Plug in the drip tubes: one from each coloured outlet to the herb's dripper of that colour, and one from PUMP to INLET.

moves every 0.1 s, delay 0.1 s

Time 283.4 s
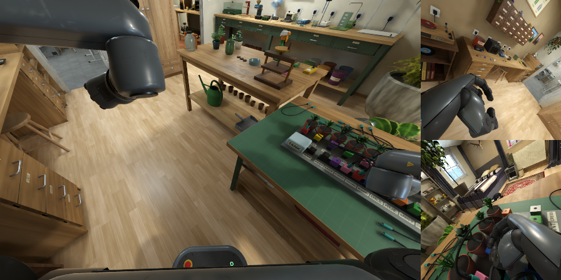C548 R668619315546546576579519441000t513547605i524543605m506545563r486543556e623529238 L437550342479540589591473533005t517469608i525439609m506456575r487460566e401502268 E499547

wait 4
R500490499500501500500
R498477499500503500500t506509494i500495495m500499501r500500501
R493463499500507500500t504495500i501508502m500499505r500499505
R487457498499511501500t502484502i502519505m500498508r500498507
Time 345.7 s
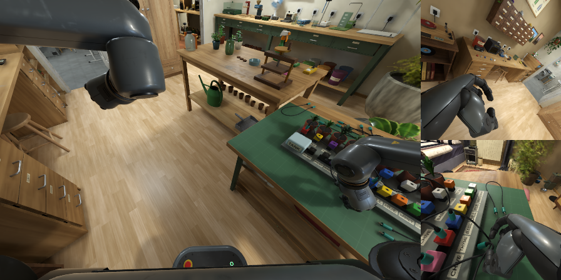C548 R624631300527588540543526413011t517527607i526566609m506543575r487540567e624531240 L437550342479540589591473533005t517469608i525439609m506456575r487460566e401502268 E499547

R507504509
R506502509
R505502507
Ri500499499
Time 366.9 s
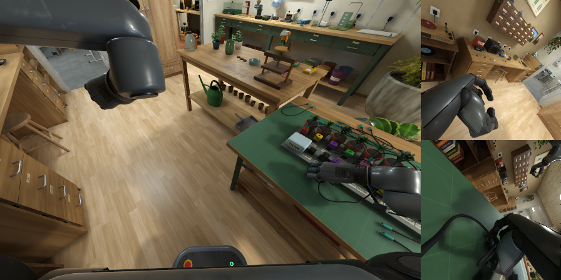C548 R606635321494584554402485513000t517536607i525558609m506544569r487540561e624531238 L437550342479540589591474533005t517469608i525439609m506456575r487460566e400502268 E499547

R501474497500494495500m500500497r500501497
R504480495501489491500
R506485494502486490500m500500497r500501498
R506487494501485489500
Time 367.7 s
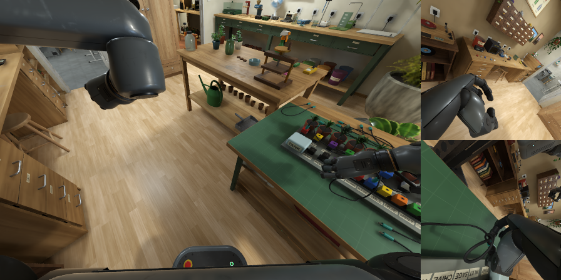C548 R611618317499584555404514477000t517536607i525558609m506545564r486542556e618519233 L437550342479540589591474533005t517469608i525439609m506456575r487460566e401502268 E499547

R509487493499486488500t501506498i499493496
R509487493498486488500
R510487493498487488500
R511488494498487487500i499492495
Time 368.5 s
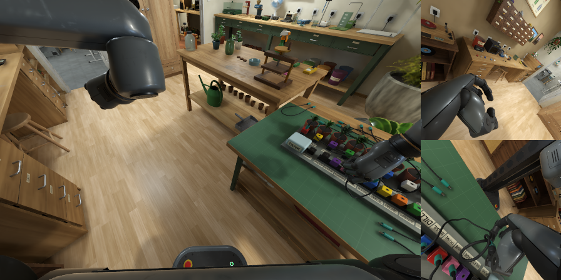C548 R620607311511586550432543440000t517536607i525558609m506545564r486543556e611510232 L437550342479540589591474533005t517469608i525439609m506456575r487460566e400502268 E499547

R513490494496489486500
R514491495496489486500
R515491495496489485500e498497498
R515491495496489485500e502502495
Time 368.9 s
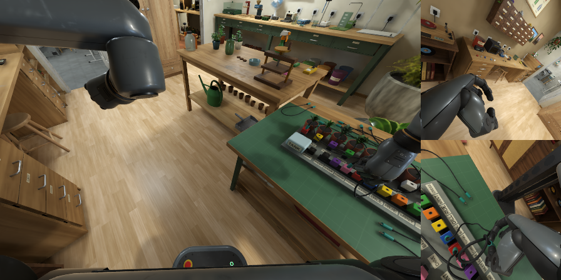C548 R627603309521585547454552428000t516536607i525557609m506545564r486543556e609508232 L437551342479540589591473533005t517469608i525439609m506456575r487460566e401502268 E499547

R515491496496489485500t502508497i499491495e502503496
R516492496495490485500t502507497i500492495e499500499
R516492496495490484500t502508497i499491495e501501499
R516492497496490485500t502507497i499492495e501500499
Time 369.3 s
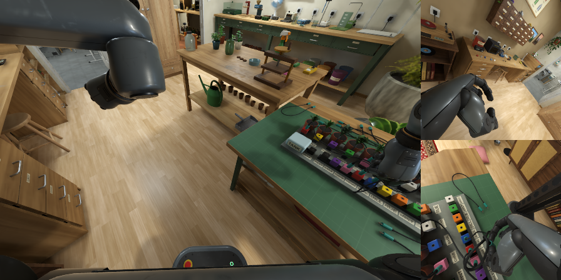C548 R634599307533582546479554418000t516536607i525557609m506545564r486543556e609508231 L437550342479540589591474533005t517469608i525439609m506456575r487460566e401502268 E499547

R517492498496490485500i499491495e500500500
R517493498495490484500i499492495e502503500
R517495499496490484500i499491495e502503500
R518496500496490485500t502509496i499490494
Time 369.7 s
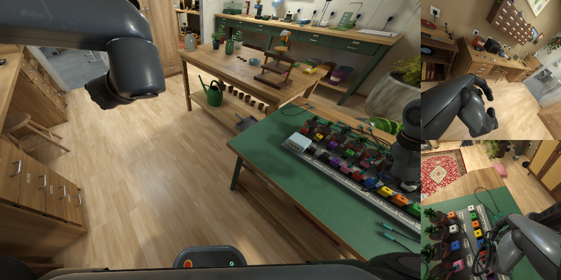C548 R642596306544577547504551414000t516536607i525557609m506545564r486543556e610509230 L437551342479540589591474533005t517469608i525439609m506456575r487460566e400502268 E499547

R518499500496490486500t502507498i499492496
R518501500496489486500
R518501501496488486500i499492495
R518502502496488486500t502508497i499491495
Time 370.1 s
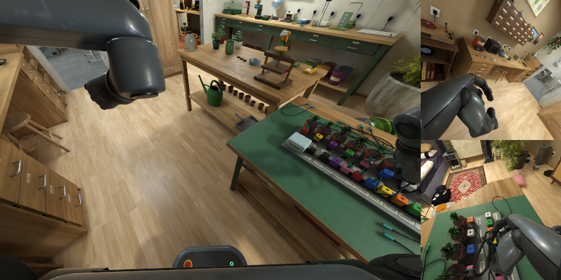C548 R650596306551570550529541414000t516536607i525557610m506545564r486543556e609508232 L437550342479540589591474533005t517469608i525439609m506456575r487460566e400502268 E499547

R518506503496487487500
R518511503496486488500t502509496i499489494
R517515504496485490500t503511495i499487492
R517517505497484491500t504513494i499486491
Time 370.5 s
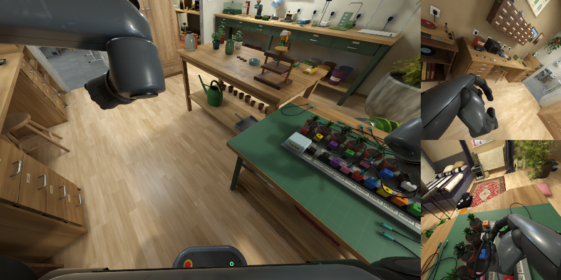C548 R658600308552564557553529420000t515536607i525557610m506545564r486543556e610509236 L437550342479540589591474533005t517469608i525439609m506456575r487460566e400502268 E499547

R517519506497484492500t504514493i499485490
R515522506497484494500t505516492i499483489
R513520506498486495500
R509516505499489497500
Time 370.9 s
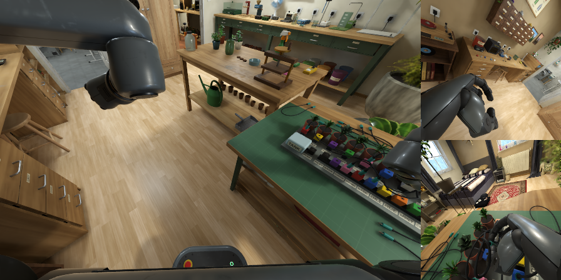C548 R664609311543562566573519434000t515537606i525557610m506545564r486543556e613513238 L437550342479540589591474533005t517469608i525439609m506456575r487460566e400502268 E499547

R505509502499494499500
Rt505514493i499485490
Rt504510496i499489493m500500499
Rt503507498i499491495
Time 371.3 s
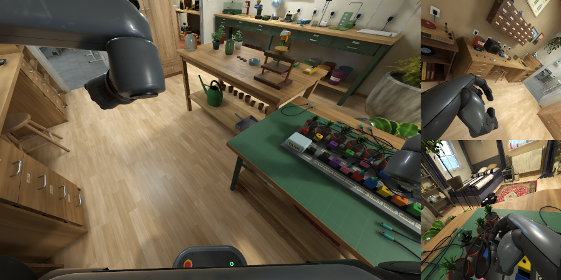C548 R666611312540562567576518438000t515537606i525557610m506545563r486543556e614514239 L437550342479540589591473533005t517469608i525439609m506456575r487460566e401502268 E499547

hold
Rt504507497
R501500502503499499500
R504502506508497498500
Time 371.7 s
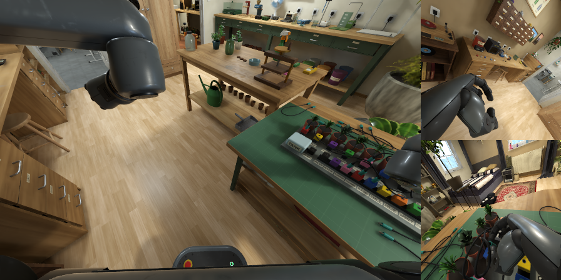C548 R666611312540561569577518439000t515536607i525557610m506545563r486543556e614514239 L437550342479540589591474533005t517469608i525439609m506456575r487460566e400502268 E499547

R506504509513496498500
R508504510514496498500
R506505509512497499500
R503505505507498499500
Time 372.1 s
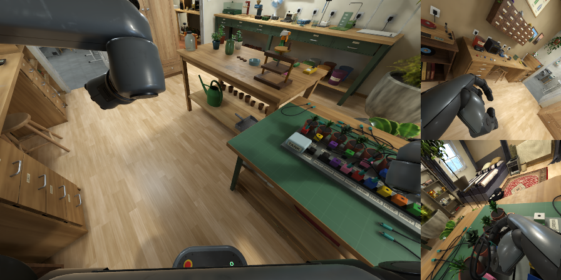C548 R668612317538546580581527447000t515536607i525557610m506545563r486543556e617518239 L437550342479540589591474533005t517469608i525439609m506456575r487460566e400502268 E499547

R500506501
R500506499
R500506500
R500506500
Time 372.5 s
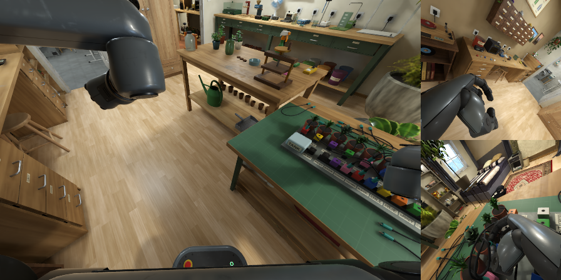C548 R669615317537544582581527448000t515536607i525557610m506545563r486543556e618520240 L437550342479540589591473533005t517469608i525439609m506456575r487460566e401502268 E499547

R500505500
R500504499
R499503498
R499503498
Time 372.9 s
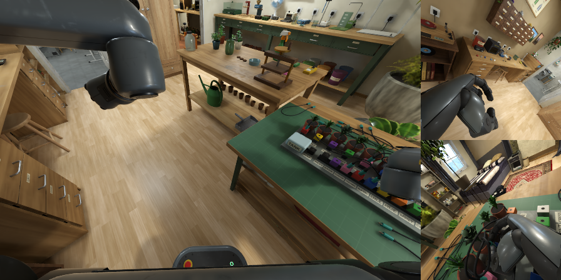C548 R669617317537544582581527448000t516536607i525557610m506545563r486543556e619521240 L437550342479540589591473533005t517469608i525439609m506456575r487460566e401502268 E499547

R499503498t503509497i499490494m500500501
Rt503511496i499489493
Rt503512495i499487492
Rt504514493i499486490
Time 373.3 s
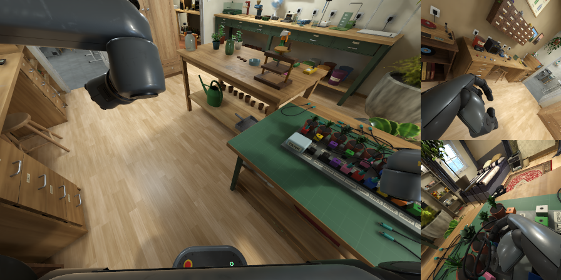C548 R669617316537544582581527448000t516536607i525557610m506545564r486543556e619522240 L437551342479540589591473533005t517469608i525439609m506456575r487460566e401502268 E499547

Rt504515492i499484489
R500503500t505517491i499483488
R500506499
R500507499
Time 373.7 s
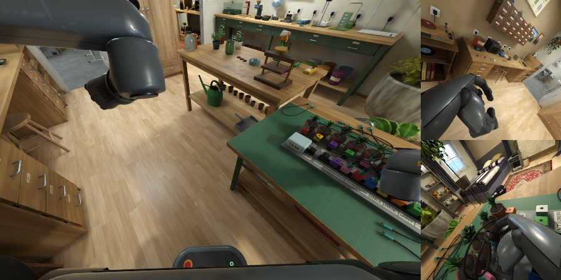C548 R669617316537544582581527448000t515536607i525557610m506545564r486543556e619522240 L437551342479540589591473533005t517469608i525439609m506456575r487460566e401502268 E499547

R500507499
hold
hold
R500508499
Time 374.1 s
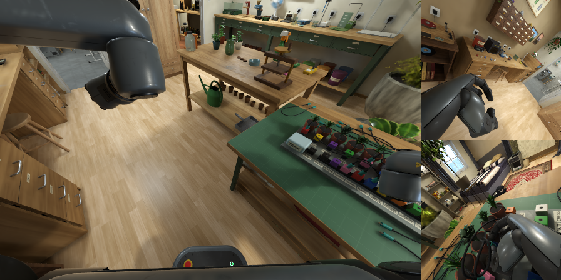C548 R669618316538544582581527448000t515536607i525556610m506545564r486543556e620522240 L437551342479540589591473533005t517469608i525439609m506456575r487460566e401502268 E499547

R500509499
R500509499
hold
hold
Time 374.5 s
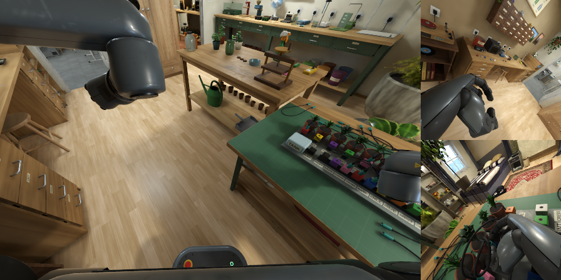C548 R669618317538543582581527449000t516536607i525556610m506545564r486543556e621523241 L437551342479540589590473533005t517469608i525439609m506456575r487460566e401502268 E499547

R500506499
R500504498
hold
R500504499
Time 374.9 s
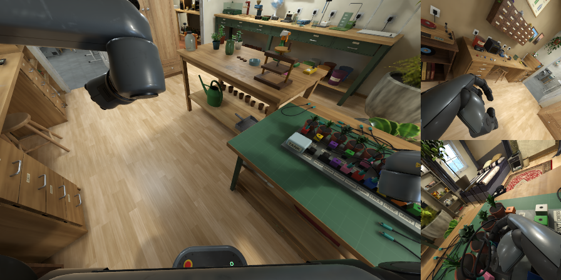C548 R669618316537544582581527448000t516536607i525556610m506545564r486543556e620522240 L437551342479540589591473533005t517469608i525439609m506456575r487460566e401502268 E499547

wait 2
Rt506524486i498477482
Rt507527483i498474478
Rt507528482i498474477
Ri498474477
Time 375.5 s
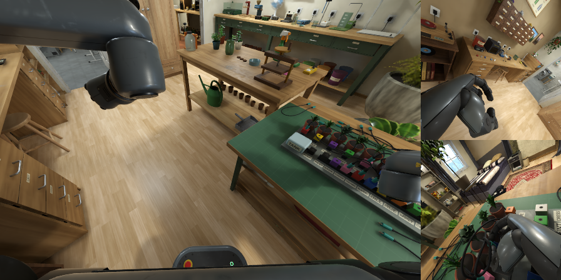C548 R668618316537544582581527448000t514537607i525556610m506545564r486543556e620522240 L437551342479540589591473533005t517469608i525439609m506456575r487460566e401502268 E499547

R501507497
R501510496
R501513496
R502515495
